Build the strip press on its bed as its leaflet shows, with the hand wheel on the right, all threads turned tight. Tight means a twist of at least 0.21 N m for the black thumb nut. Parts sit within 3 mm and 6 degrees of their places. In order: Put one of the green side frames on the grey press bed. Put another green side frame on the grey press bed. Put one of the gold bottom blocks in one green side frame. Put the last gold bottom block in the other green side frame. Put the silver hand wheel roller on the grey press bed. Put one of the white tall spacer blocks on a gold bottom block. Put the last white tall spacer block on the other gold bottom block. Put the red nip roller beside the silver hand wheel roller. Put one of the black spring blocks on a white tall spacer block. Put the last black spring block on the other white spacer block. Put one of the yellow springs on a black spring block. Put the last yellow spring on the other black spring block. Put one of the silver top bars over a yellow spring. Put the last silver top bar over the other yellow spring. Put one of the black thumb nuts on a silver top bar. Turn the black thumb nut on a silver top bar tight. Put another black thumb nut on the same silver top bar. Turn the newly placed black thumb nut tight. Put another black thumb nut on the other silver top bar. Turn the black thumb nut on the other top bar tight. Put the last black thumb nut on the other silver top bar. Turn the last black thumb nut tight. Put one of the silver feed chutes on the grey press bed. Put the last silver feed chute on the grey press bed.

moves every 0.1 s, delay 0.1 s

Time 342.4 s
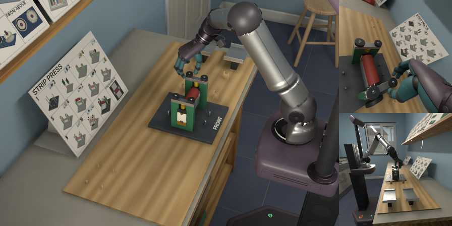C541 R520761614501600502413501452035t515522624i524572625m507571625r490540566l479540559e553669556

R501500499499436500500
R501500500499440500500
R501499500499458500500
R501499500499478500500
hold
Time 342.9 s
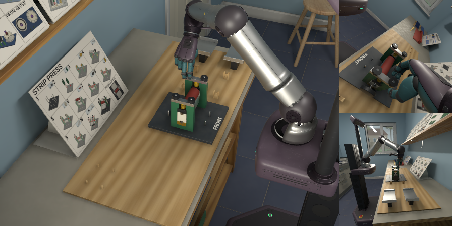C541 R520761615500600501473501404035t515522624i524572625m507571625r490540566l479539560e548677564

Rt500505500i500496500m499496500
Ri500492500
Ri500497500m500495500
Rt500504500i500497500m500496500
Rt500504500i499497500m500496500
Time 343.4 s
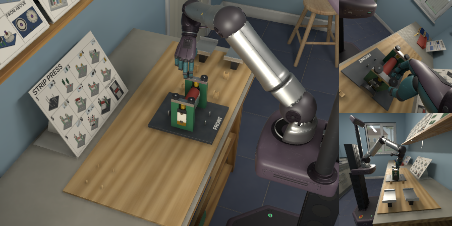C541 R520761615500600500479500402025t515526624i524566625m506567625r490540566l479539560e547678565

Rt499500500i499501500m499500500
Rt501510497i499496499m500496498r500500498l500501498
Rt502519494i499492498m500492497r500500497l501500497
Rt502522493i499490497m500490496r500500497l501500497
Ri499489497m500490496r500500497l501501497
